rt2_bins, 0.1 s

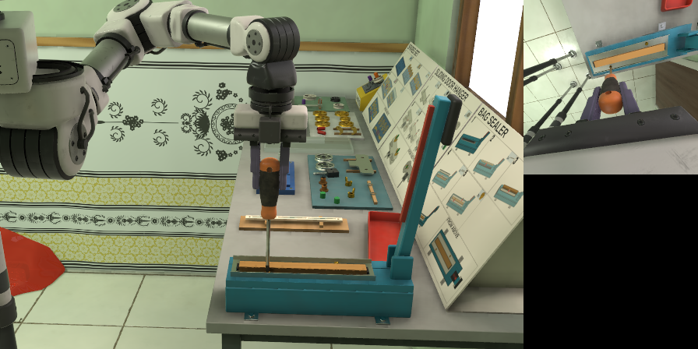R 577 -21 1055, 0 0 -100, 95 -32 0, 31. Base. Camera 311 -921 1423, 25 90 -36, 96 -27 1

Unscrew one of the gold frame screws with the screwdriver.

0 128 128 130 128 128 116 205 128 128 128
